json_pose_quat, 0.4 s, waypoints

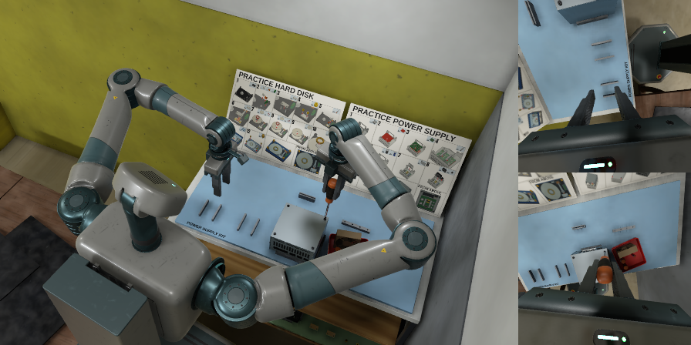R 574 -260 251, 0 0 -100, -20 -98 0, 29. L 470 72 160, 0 0 -100, -100 -8 0, 48. Base. Camera -365 -507 1496, 55 29 -78, 51 -86 4
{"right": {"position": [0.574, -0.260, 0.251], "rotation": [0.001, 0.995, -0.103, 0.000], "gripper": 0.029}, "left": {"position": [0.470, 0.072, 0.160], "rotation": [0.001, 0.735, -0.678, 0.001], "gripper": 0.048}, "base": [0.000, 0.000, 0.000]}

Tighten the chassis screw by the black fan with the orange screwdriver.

{"right": {"position": [0.572, -0.252, 0.269], "rotation": [0.003, 1.000, -0.023, 0.002], "gripper": 0.000}}
